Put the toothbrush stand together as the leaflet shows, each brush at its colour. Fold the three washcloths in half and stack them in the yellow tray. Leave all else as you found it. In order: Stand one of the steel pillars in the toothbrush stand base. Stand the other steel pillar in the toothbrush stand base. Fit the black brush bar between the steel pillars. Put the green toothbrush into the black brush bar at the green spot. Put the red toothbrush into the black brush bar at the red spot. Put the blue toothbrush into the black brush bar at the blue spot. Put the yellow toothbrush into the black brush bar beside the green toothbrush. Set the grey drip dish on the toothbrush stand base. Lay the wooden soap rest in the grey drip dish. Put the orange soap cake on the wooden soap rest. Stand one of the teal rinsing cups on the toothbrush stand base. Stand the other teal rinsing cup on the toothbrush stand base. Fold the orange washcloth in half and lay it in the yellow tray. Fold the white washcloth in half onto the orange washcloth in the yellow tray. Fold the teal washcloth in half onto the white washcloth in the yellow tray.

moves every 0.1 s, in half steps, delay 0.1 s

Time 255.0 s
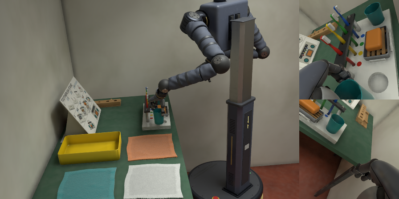C523 R576692782500600500400500507096t515488623i521606624m504606625r487607622l472604602e680648783 L500698678500600500553500415055t515490624i524421626m506419625r490458556l478459551e581620637

hold
hold
hold
L506502516
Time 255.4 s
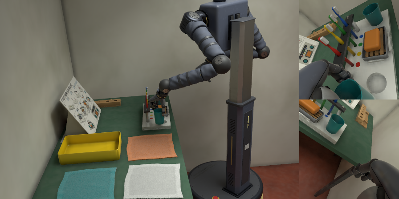C523 R575693782500600500400500507096t515488623i521606624m504606625r487607622l472604602e680648783 L500698678500600500553500415055t515490624i524421626m506419625r490458556l478459551e581620636

L510508531
L509510539
L508508537
L508508537
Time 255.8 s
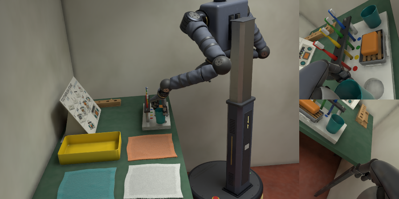C523 R576692782500600500400500507096t515488623i521606624m504606625r487607622l472604602e680648783 L502700683500600500553500415055t515490624i524421626m506419625r490458556l478459551e581622638

L507510535
L506510526
L504508518
L504510512
